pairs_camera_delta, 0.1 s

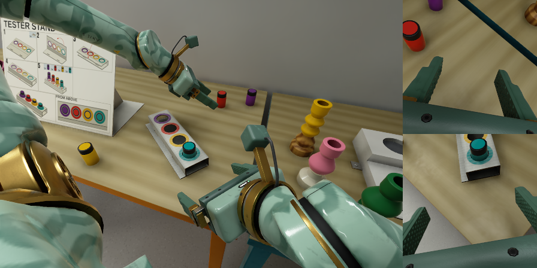R 20 89 347, -41 2 91, 84 -37 39, 108. L 23 -105 552, 72 39 57, 22 65 -73, 66. Base. Head 49 41. Camera 393, 0 -75 -66

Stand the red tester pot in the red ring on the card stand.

R: rotation rx=+0.0 ry=+0.0 rz=+0.1 | L: position x=+17 y=-30 z=+38 rotation rx=+0.5 ry=-6.7 rz=-6.8 | base forward=+0 left=+0 turn_left=+0.0
